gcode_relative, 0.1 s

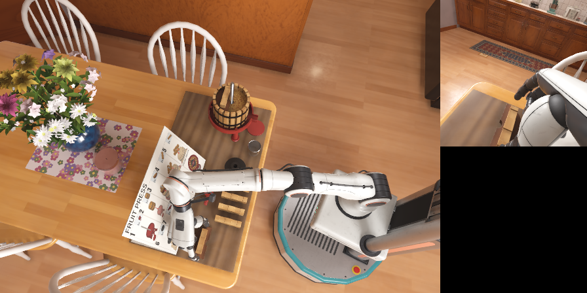R 565 481 843, -34 -6 -94, -22 98 2, 75, tips 22 1 176, 21 132 178, 9 62 105, -14 57 94, -30 56 84. Base. Camera 429 574 2086, 19 -35 -92, -88 -47 0

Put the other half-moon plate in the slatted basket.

G91 G1 X1.5 Y-0.5 Z-2.6 A0.0 B0.0 C0.0 S75.6
